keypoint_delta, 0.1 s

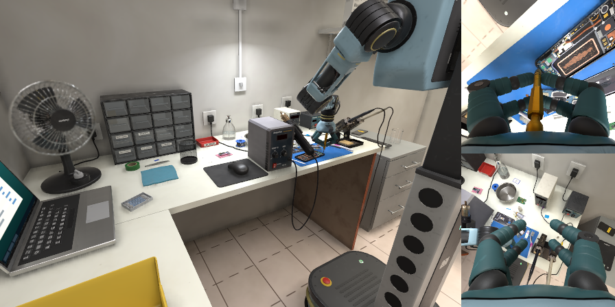R 574 46 1217, -51 77 39, 62 0 79, 35, tips 19 -26 131, 19 26 131, -19 26 131, -19 -26 131. L 451 426 1083, 0 100 0, -99 0 14, 4, tips 19 9 108, 19 -11 108, -19 -6 107, -19 5 107. Base. Camera 1214, -1 39 92, 100 2 0

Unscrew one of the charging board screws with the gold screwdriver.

R500500500503500504498500497t500500500i500500500m500500500r500499500 L490503499506499490495499509t500495497i500507496m500505496r500495496 B500500500
